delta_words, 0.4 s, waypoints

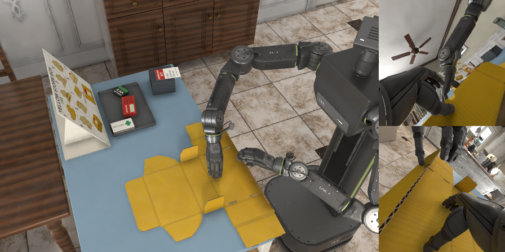R 98 1210 876, -1 100 3, 11 3 -99, 81, tips 13 -11 103, 18 89 104, 3 91 105, -10 90 102, -24 88 86. L 199 1136 852, -73 63 27, 59 78 -22, 47, tips 13 -10 105, 18 -70 106, 3 -70 105, -10 -70 102, -23 -72 92. Base. Camera 2046, -1 74 67, 100 1 0

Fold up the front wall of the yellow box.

R right 2 down 10 away 1 tipaway 2t500500500i500500500m502497502r500500500l500500500 L left 32 down 27 near 14 tipaway 2 tipleft 5 close 6t496495499i500500500m500500500r500500500l499500501 B500500500
